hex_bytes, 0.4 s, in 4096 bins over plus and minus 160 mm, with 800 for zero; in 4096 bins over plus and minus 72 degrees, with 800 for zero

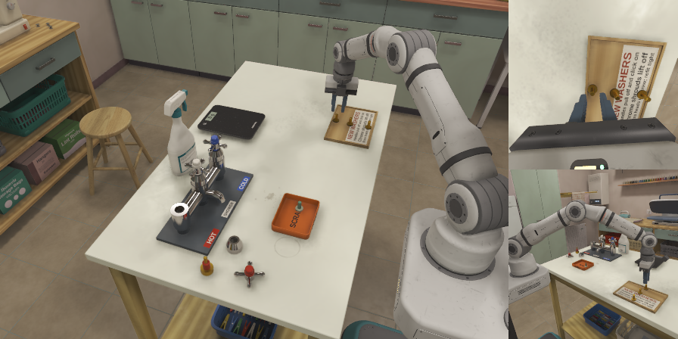R 297 833 1282, 0 100 1, 98 0 -19, 24. Base. Camera 900, -1 66 75, 100 1 0

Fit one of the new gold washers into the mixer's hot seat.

8057F3942800800800C7E800800800
